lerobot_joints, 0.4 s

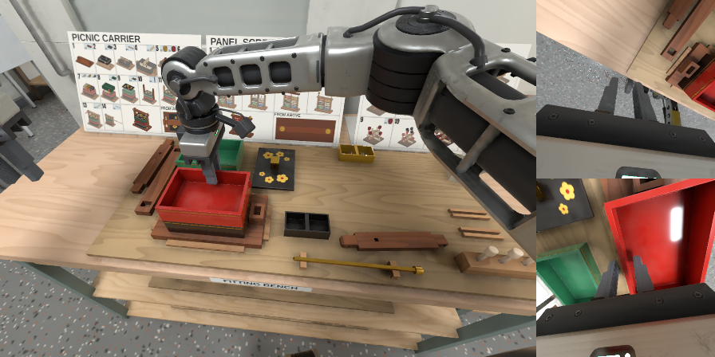R joints 97 2 -103 70 -79 81 -8, 479 42 105, 0 0 -100, -96 27 0, 24. L joints 103 64 -92 99 -82 99 -144, 439 330 194, -1 0 -100, 0 -100 0, 24. Torso joints 372. Base. Head -10 46. Camera 119 -14 446, 68 -12 -72, -17 -98 0
{"right_j1.pos": 96.9, "right_j2.pos": 1.7, "right_j3.pos": -102.8, "right_j4.pos": 69.8, "right_j5.pos": -79.0, "right_j6.pos": 80.6, "right_j7.pos": -8.1, "right_grip.pos": 22, "left_j1.pos": 102.8, "left_j2.pos": 63.5, "left_j3.pos": -92.1, "left_j4.pos": 98.5, "left_j5.pos": -82.5, "left_j6.pos": 98.5, "left_j7.pos": -144.5, "left_grip.pos": 22, "t1.pos": 371.9, "forward.pos": 0.0, "left.pos": 0.0, "turn_left.pos": 0.0, "pan.pos": -10.0, "tilt.pos": 46.0}

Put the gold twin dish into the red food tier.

{"right_j1.pos": 97.7, "right_j2.pos": 1.9, "right_j3.pos": -102.3, "right_j4.pos": 69.9, "right_j5.pos": -78.5, "right_j6.pos": 81.4, "right_j7.pos": -8.1, "right_grip.pos": 22, "left_j1.pos": 102.8, "left_j2.pos": 63.6, "left_j3.pos": -92.1, "left_j4.pos": 98.5, "left_j5.pos": -82.5, "left_j6.pos": 98.5, "left_j7.pos": -144.5, "left_grip.pos": 22, "t1.pos": 371.9, "forward.pos": 0.0, "left.pos": 0.0, "turn_left.pos": 0.0, "pan.pos": -10.1, "tilt.pos": 46.0}
